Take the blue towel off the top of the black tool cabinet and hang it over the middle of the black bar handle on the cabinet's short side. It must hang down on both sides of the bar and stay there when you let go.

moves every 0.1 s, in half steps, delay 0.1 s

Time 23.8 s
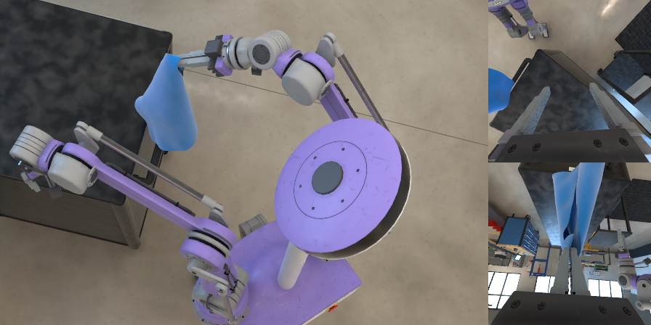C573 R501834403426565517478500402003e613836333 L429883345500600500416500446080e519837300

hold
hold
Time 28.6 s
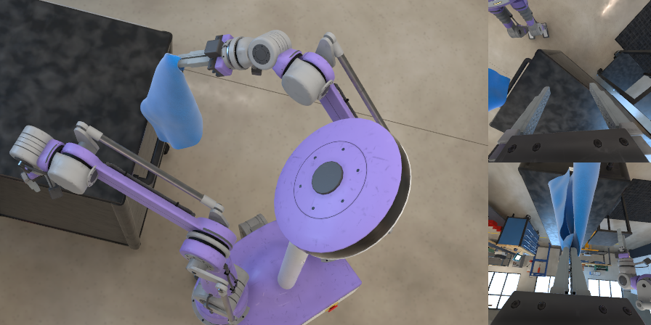C573 R501834403426565517478500402003e613836333 L429883345500600500416500446080e519837300

hold
hold
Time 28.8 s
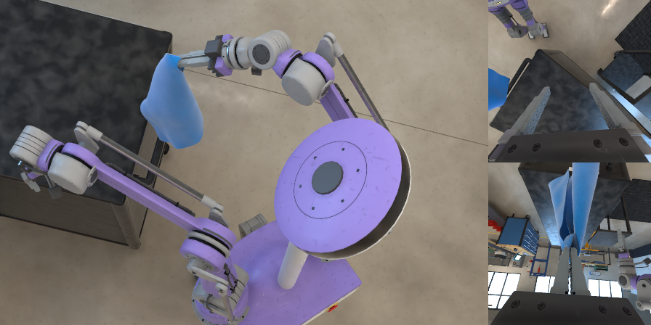C573 R501834403426565517478500402003e613836333 L429883345500600500416500446080e519837300

hold
hold
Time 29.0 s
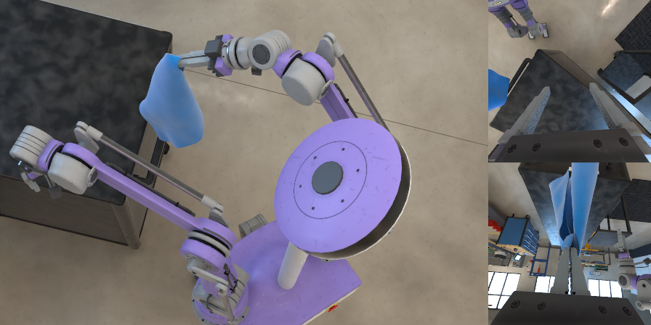C573 R501834403426565517478500402003e613836333 L429883345500600500416500446080e519837300

hold
hold
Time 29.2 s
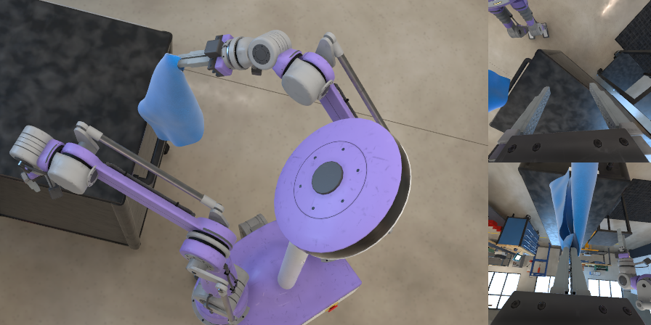C573 R501834403426565517478500402003e613836333 L429883345500600500416500446080e519837300

hold
hold
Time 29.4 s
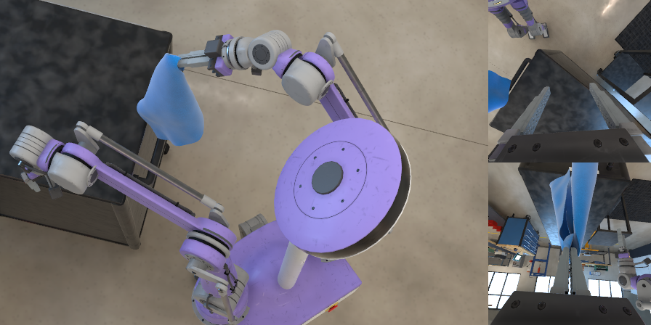C573 R501834403426565517478500402003e613836333 L429883345500600500416500446080e519837300

hold
hold
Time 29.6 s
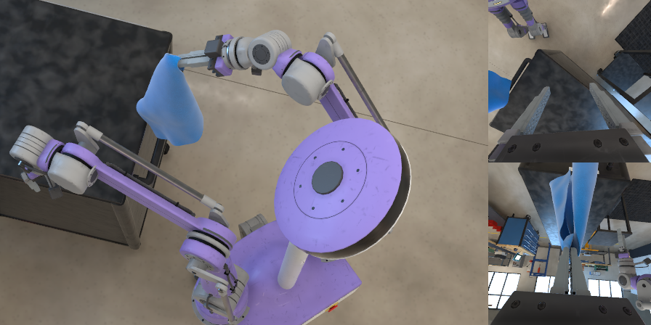C573 R501834403426565517478500402003e613836333 L429883345500600500416500446080e519837300

hold
hold
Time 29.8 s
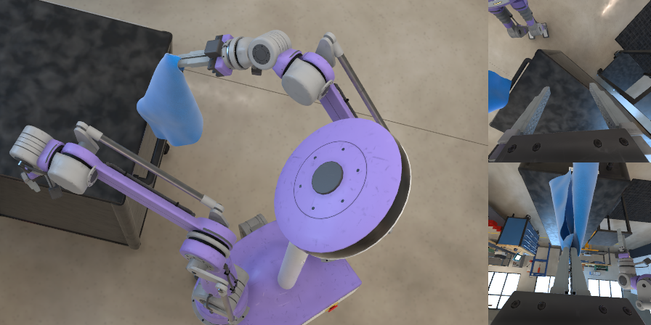C573 R501834403426565517478500402003e613836333 L429883345500600500416500446080e519837300

hold
hold
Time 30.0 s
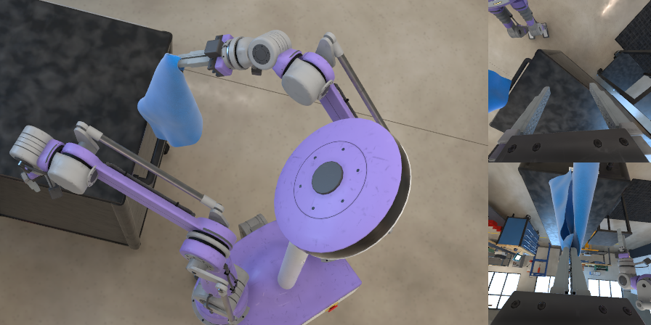C573 R501834403426565517478500402003e613836333 L429883345500600500416500446080e519837300

hold
hold
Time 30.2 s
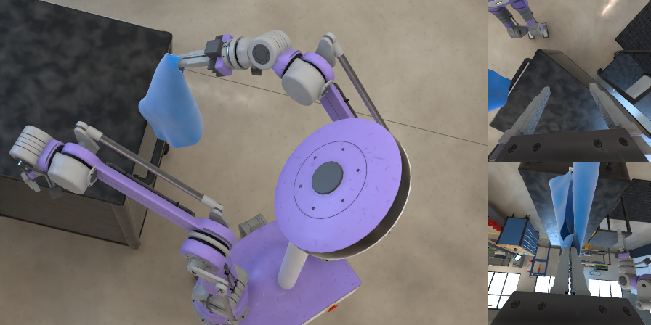C573 R501834403426565517478500402003e613836333 L429883345500600500416500446080e519837300

hold
hold
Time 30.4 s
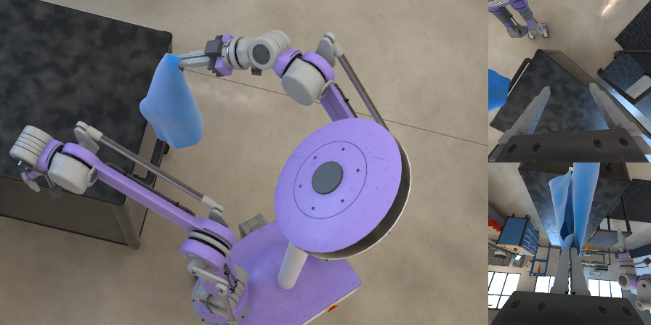C573 R501834403426565517478500402003e613836333 L429883345500600500416500446080e519837300

hold
hold
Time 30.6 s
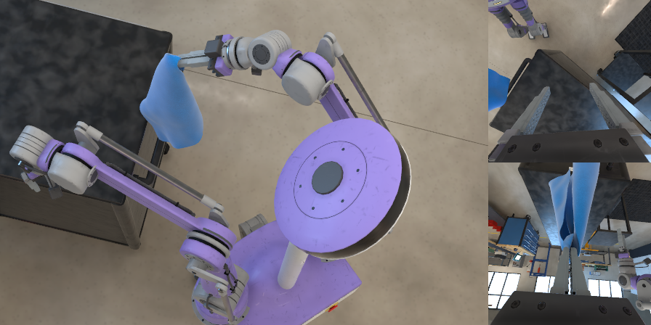C573 R501834403426565517478500402003e613836333 L429883345500600500416500446080e519837300

hold
hold
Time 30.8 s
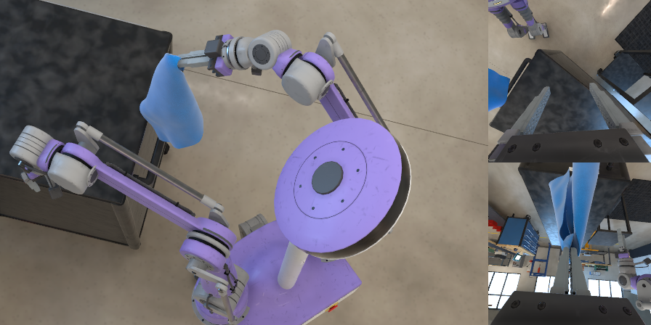C573 R501834403426565517478500402003e613836333 L429883345500600500416500446080e519837300

hold
hold
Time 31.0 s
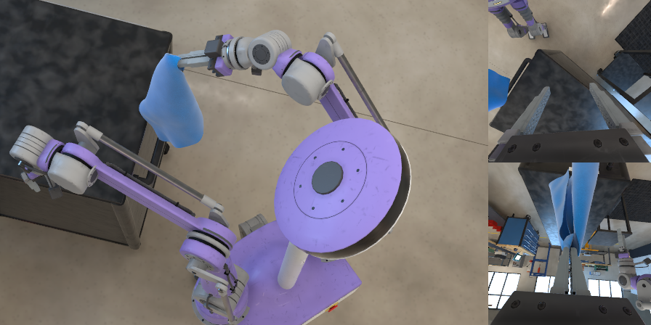C573 R501834403426565517478500402003e613836333 L429883345500600500416500446080e519837300

hold
hold
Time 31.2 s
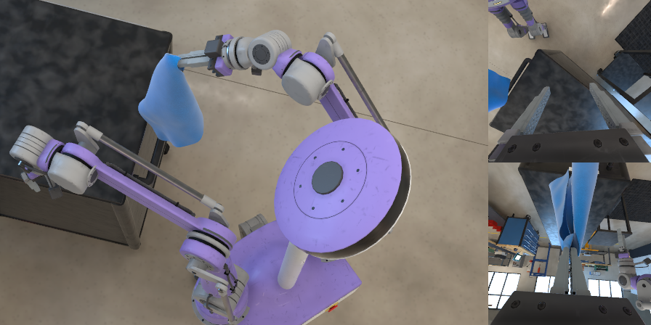C573 R501834403426565517478500402003e613836333 L429883345500600500416500446080e519837300

hold
hold
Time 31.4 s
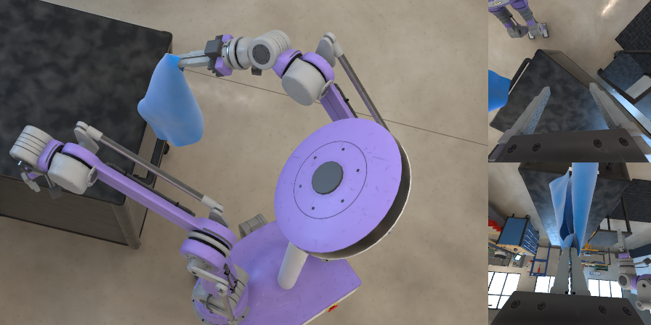C573 R501834403426565517478500402003e613836333 L429883345500600500416500446080e519837300

hold
hold
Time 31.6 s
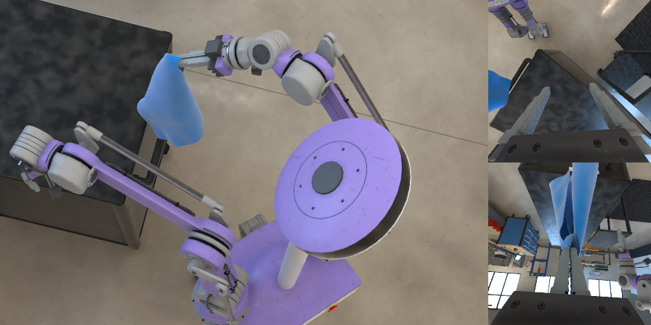C573 R501834403426565517478500402003e613836333 L429883345500600500416500446080e519837300

hold
hold
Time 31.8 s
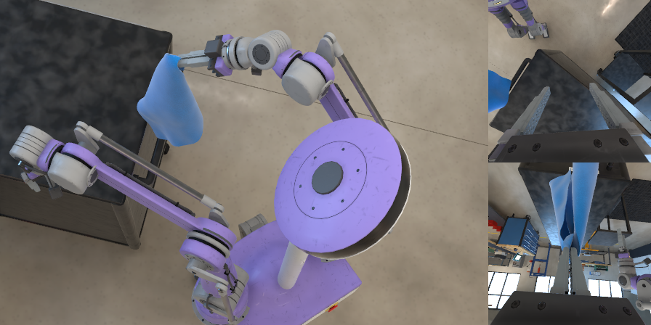C573 R501834403426565517478500402003e613836333 L429883345500600500416500446080e519837300

hold
R499504503501508502500
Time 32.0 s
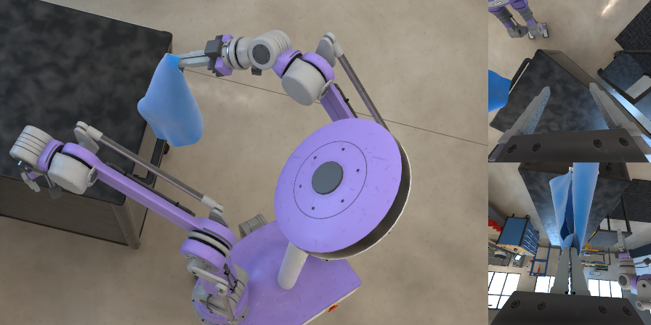C573 R501834403426565517478500402003e613836333 L429883345500600500416500446080e519837300

R497510503501518502500
R497516503500528500500
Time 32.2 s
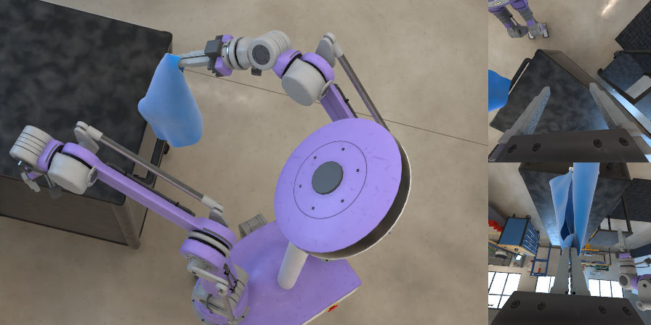C573 R500835404426564520474500403003e615836332 L429883345500600500416500446080e519837300

R497520505500534500500
R494524506501536502500
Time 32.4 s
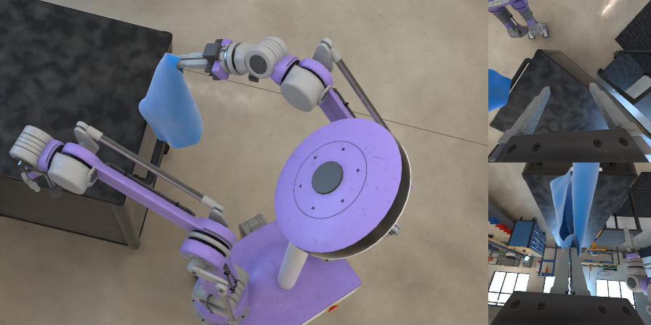C573 R500837404429565528464500407003e618836332 L429883345500600500416500446080e519837300

R492534507501534502500
R484556509501524502500
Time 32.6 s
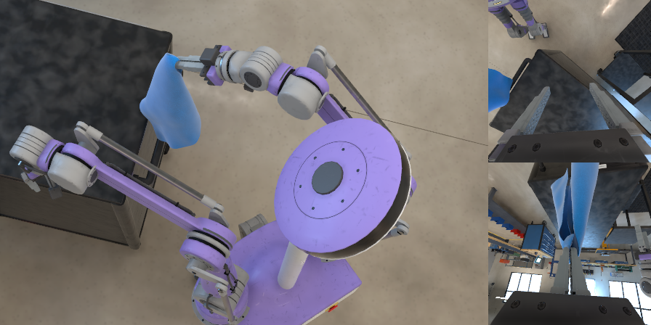C573 R499840405433564537452500412003e621836332 L429883345500600500416500446080e519837300

R477578512500514500500
R463582515499508498500
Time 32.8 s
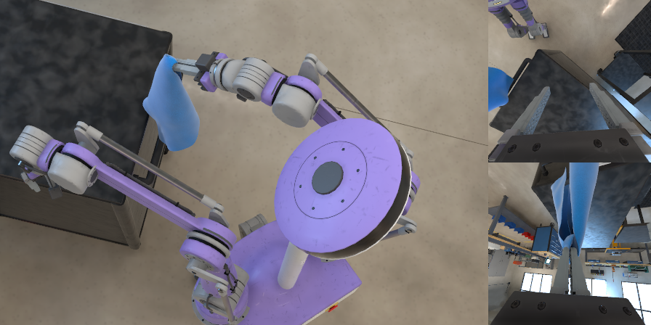C573 R498844405435564541447500415003e622837332 L429883345500600500416500446080e519837300

R447574518496506495500
R430562519496504493500
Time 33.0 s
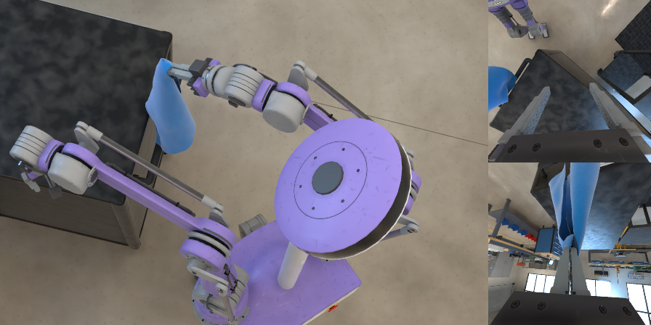C573 R493855407437564543444500417003e620836334 L429883345500600500416500446080e519837300

R422554520496500493500
R432560516495500491500
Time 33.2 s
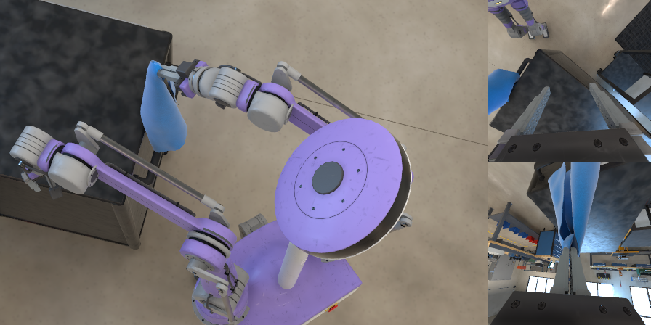C573 R487860409439566543443500418003e616836336 L429883345500600500416500446080e519837300

R451572510492500490500
R480586504492500490500
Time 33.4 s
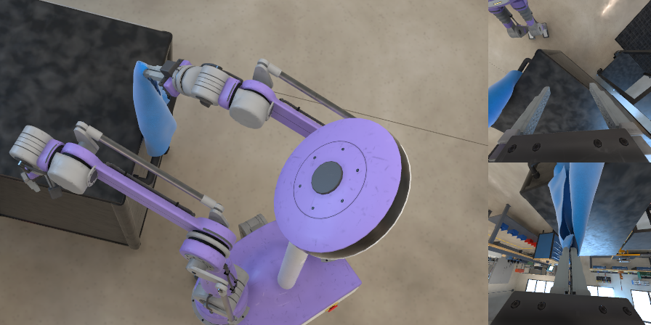C573 R478869411441569542443501418003e607836341 L429883345500600500416500446080e519837300

R506594500492500490500
R525594494492500488500
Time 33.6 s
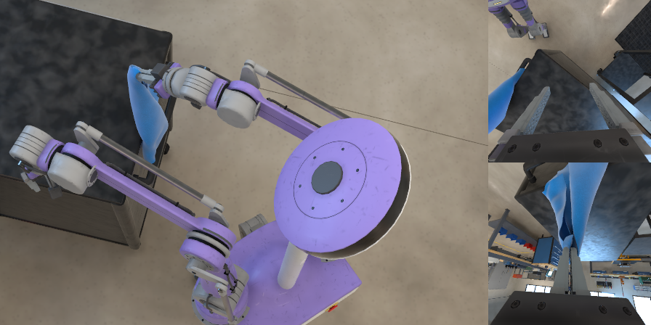C573 R477878411444573540443501418003e606836342 L429883345500600500416500446080e519837300

R535592490492500488500
R539590491492500490500
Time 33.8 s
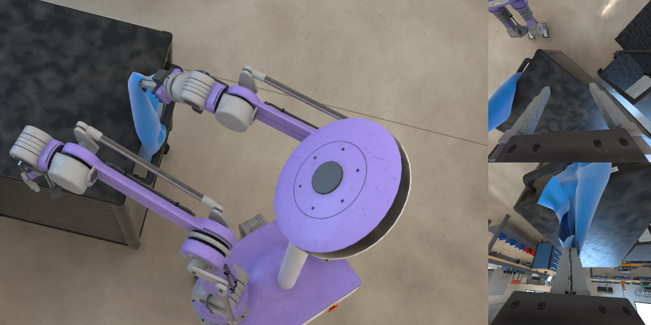C573 R480888411447576538443501418003e607836341 L429883345500600500416500446080e519837300

R544588492493500492500
R553582489493500492500
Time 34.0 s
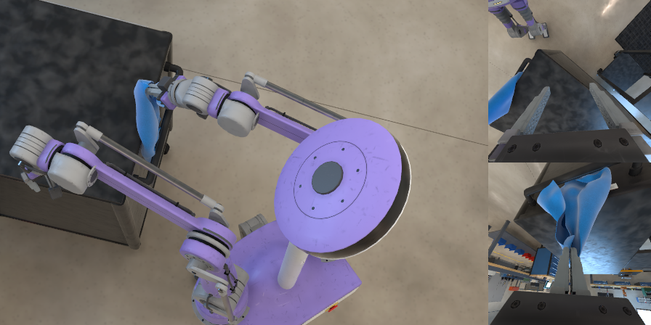C573 R484898410449579536443500418003e608836340 L429883345500600500416500446080e519837300

R566572484493500492500
R584556480496500493500
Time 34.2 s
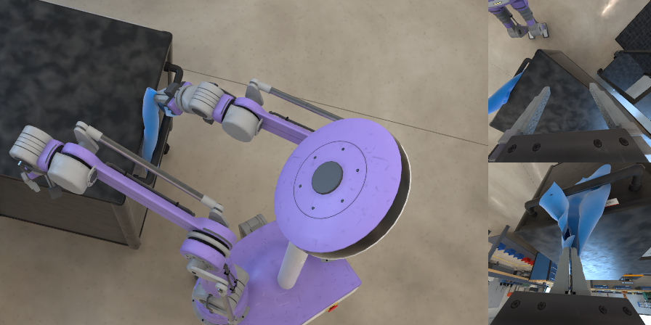C573 R488904409451580534443500418003e609836339 L429883345500600500416500446080e519837300

R598542478496500493500
R604536476
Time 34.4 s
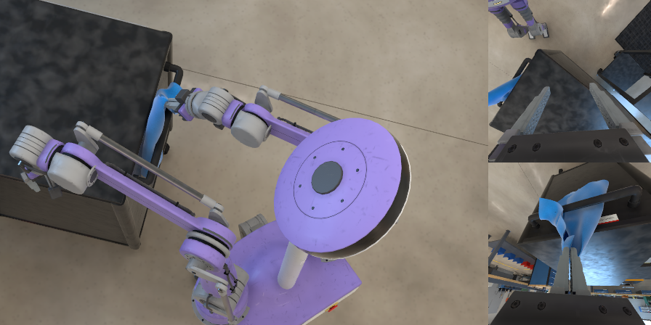C573 R499912406453582533443500418003e617836333 L429883345500600500416500446080e519837300

R604538476496500495500
R598550478496500495500
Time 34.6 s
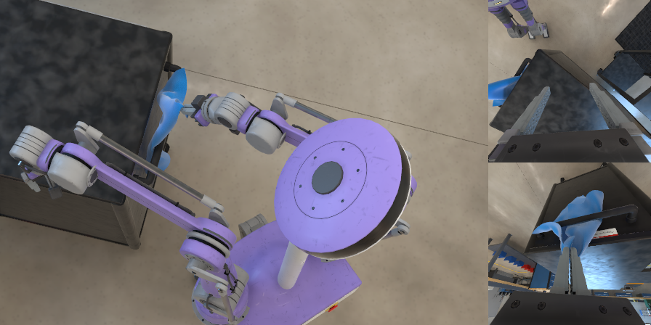C573 R511916404454583532443500418003e624837327 L429883345500600500416500446080e519837300

R588564479496500493500
R577578483497500492500
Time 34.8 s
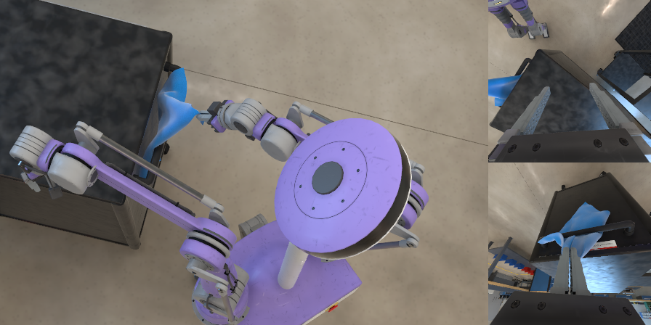C573 R521922401456584530443500418003e628839322 L429883345500600500416500446080e519837300

R566588484496500493500
R555598488496502493500
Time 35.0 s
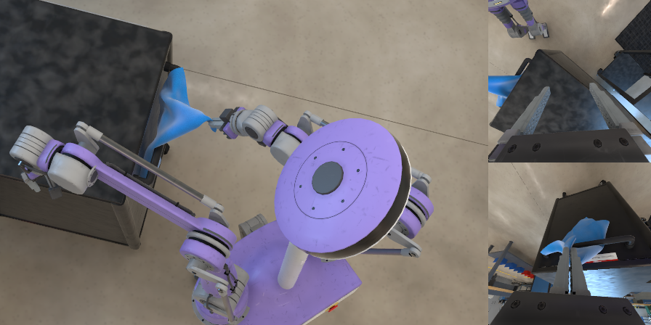C573 R529930400458586529443500418003e628839319 L429883345500600500416500446080e519837300

R543604490496502493500
R528608495496500493500
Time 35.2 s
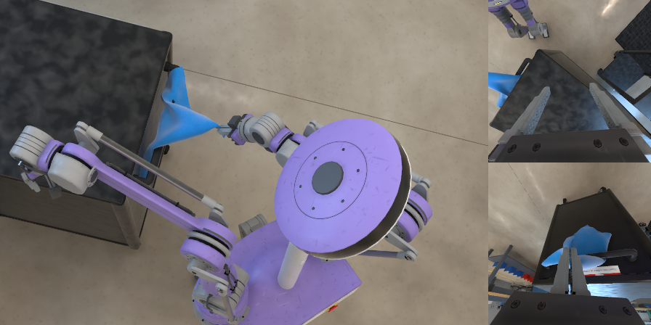C573 R534941398460587528443500418003e624838321 L429883345500600500416500446080e519837300

R514608497495500491500
R499608503495500491500
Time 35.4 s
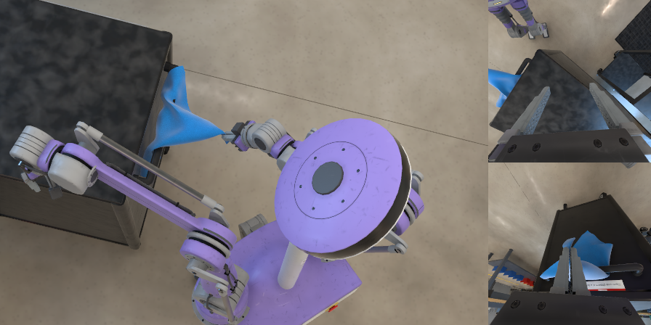C573 R537953398461588527443500418003e615836330 L429883345500600500416500446080e519837300

R487606504496500493500
R475598506496500493500
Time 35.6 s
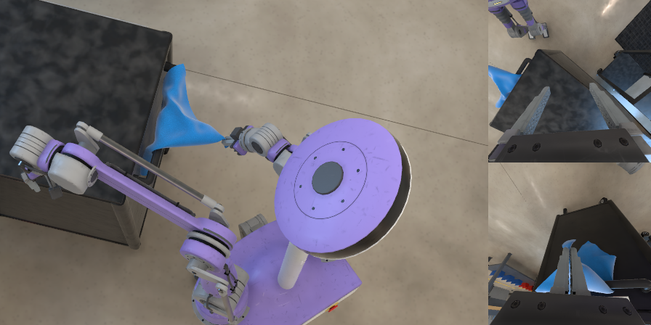C573 R536961398463589526443500418003e609835336 L429883345500600500416500446080e519837300

R463590508495500491500
R453582510493500492500
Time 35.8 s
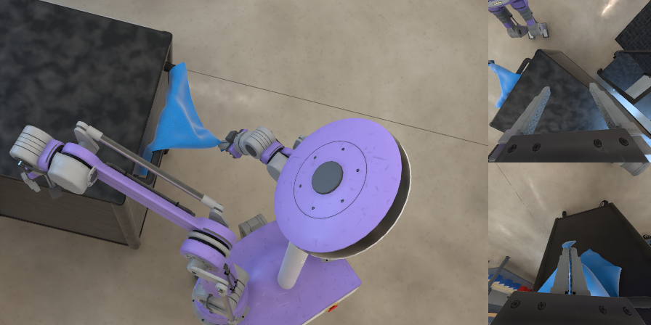C573 R533974399466591525443501418003e588840355 L429883345500600500416500446080e519837300

R445574512494500494500
R441566513496500493500
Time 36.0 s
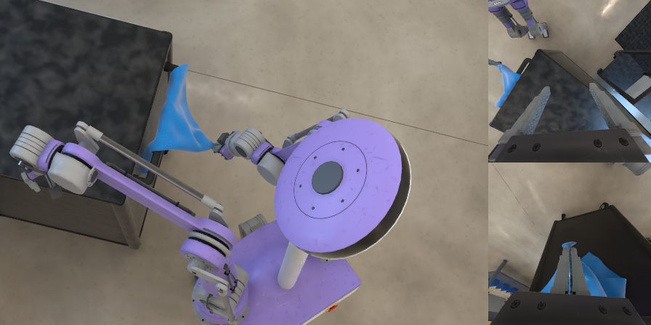C573 R529981400467592523443500418003e582843360 L429883345500600500416500446080e520837300

R441560513496500495500
R451548512497500497500
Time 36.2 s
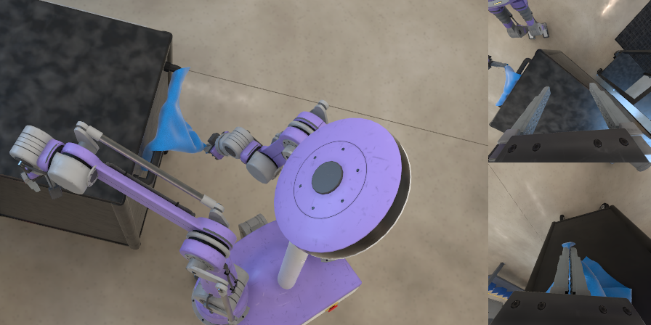C573 R521990402470593521443501418003e570852368 L429883345500600500416500446080e519837300

R465534510497500497500
R480518504
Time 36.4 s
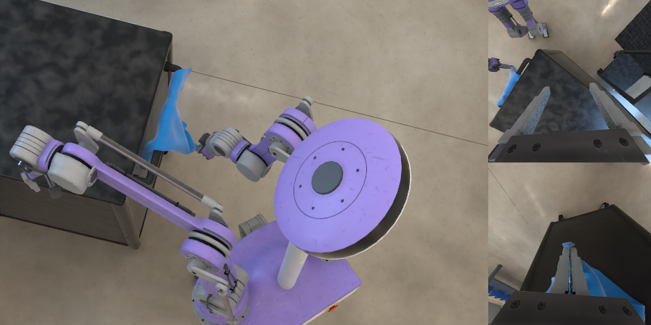C573 R516995403471593520443500418003e565856370 L429883345500600500416500446080e519837300

hold
hold
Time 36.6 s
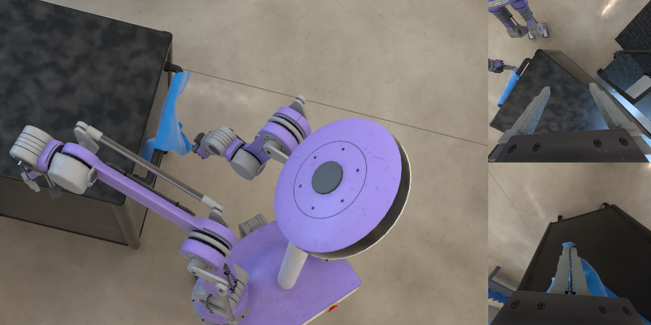C573 R514996403472594520443500418003e564856371 L429883345500600500416500446080e519837300

hold
R500500500
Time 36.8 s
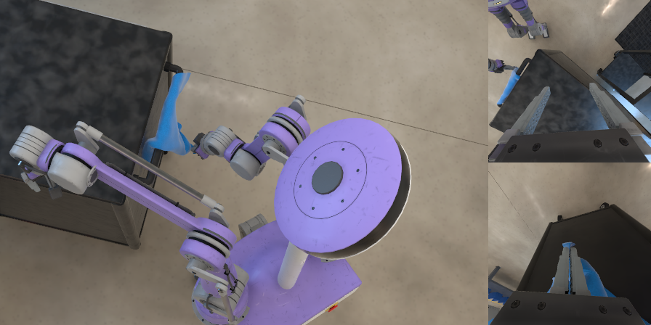C573 R515996403472594520443500418003e565856371 L429883345500600500416500446080e519837300

hold
hold
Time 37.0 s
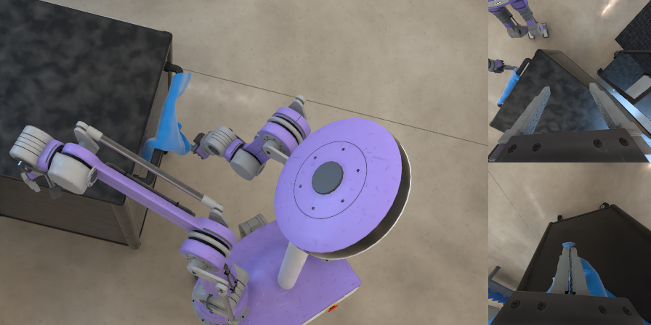C573 R515996403471594520443500418003e565856371 L429883345500600500416500446080e519837300

hold
hold
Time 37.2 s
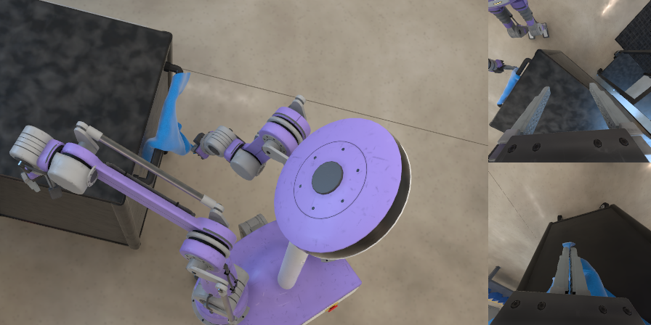C573 R515996403471594520443500418003e565856371 L429883345500600500416500446080e519837300

hold
hold
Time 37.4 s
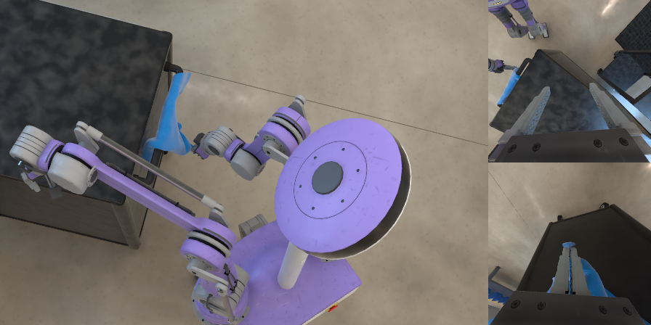C573 R515996403471594520443500418003e565856371 L429883345500600500416500446080e519837300

hold
hold
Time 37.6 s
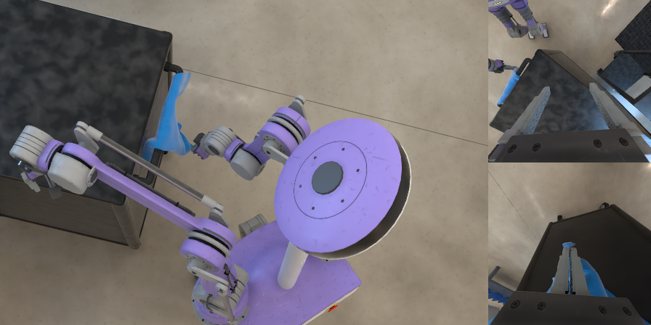C573 R515996403471594520443500418003e565856371 L429883345500600500416500446080e519837300

hold
R500496500500500500540
R500494500500500500540
R500492500500500500540
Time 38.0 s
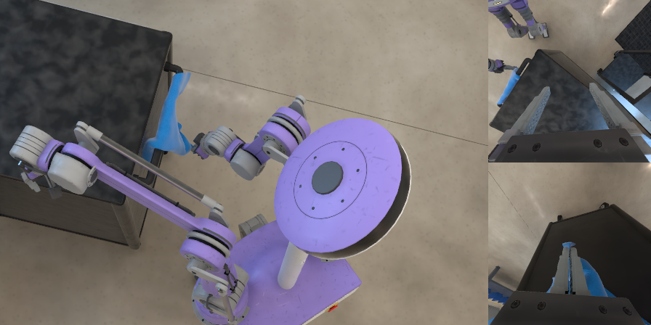C573 R514996403471594520443500418003e565856370 L429883345500600500416500446080e519837300

R502492499500500500540
R506488498500500500540
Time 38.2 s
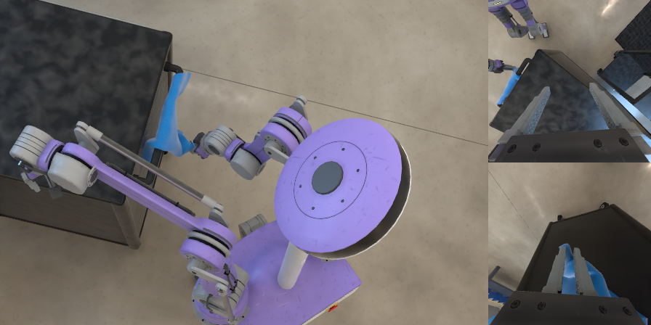C573 R514995403471594520443500418023e565855370 L429883345500600500416500446080e519837300

R514480497500500500540
R530466494500500500532
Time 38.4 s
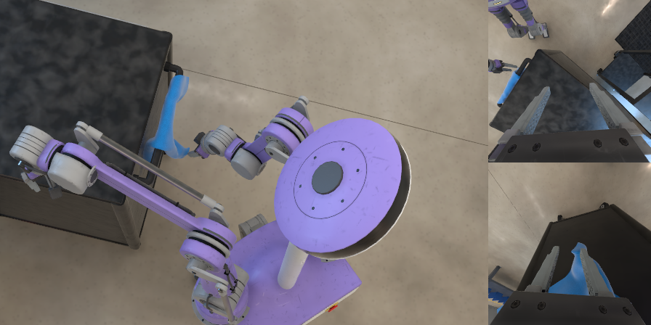C573 R515994403471594520443500418048e566854369 L429883345500600500416500446080e519837300

R547452489
R558440485
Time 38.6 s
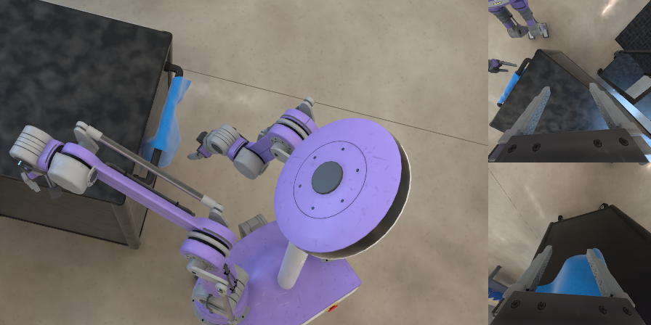C573 R519989402472594520443500418080e573849365 L429883345500600500416500446080e519837300

R561436486
R549448490
